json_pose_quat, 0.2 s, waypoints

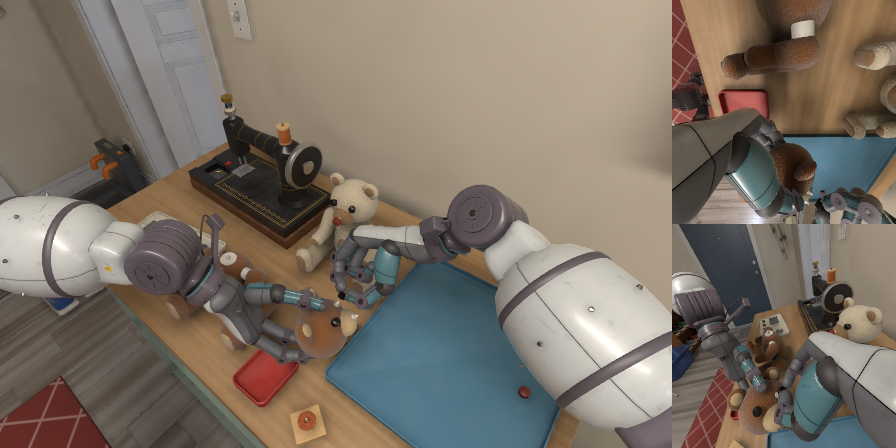R 665 155 157, -67 16 -73, 32 94 -8, 0, tips 24 44 133, 27 70 136, 9 55 82. L 608 178 120, 54 -82 -19, 22 -7 97, 77, tips 24 -11 153, 31 -109 154, 5 -108 155. Base. Camera 385 -106 678, 53 50 -69, 65 -76 -6
{"right": {"position": [0.665, 0.155, 0.157], "rotation": [0.369, -0.166, -0.914, -0.023], "gripper": 0.000, "thumb": [0.024, 0.044, 0.133], "index": [0.027, 0.070, 0.136], "middle": [0.009, 0.055, 0.082]}, "left": {"position": [0.608, 0.178, 0.120], "rotation": [0.623, 0.720, 0.273, 0.136], "gripper": 0.077, "thumb": [0.024, -0.011, 0.153], "index": [0.031, -0.109, 0.154], "middle": [0.005, -0.108, 0.155]}, "base": [0.000, 0.000, 0.000]}

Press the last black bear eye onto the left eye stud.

{"right": {"position": [0.665, 0.157, 0.152], "rotation": [0.374, -0.165, -0.912, -0.020], "thumb": [0.025, 0.046, 0.132], "index": [0.027, 0.068, 0.135], "middle": [0.009, 0.055, 0.083]}, "left": {"gripper": 0.062, "thumb": [0.027, -0.064, 0.141], "index": [0.029, -0.073, 0.149], "middle": [0.006, -0.089, 0.152]}}
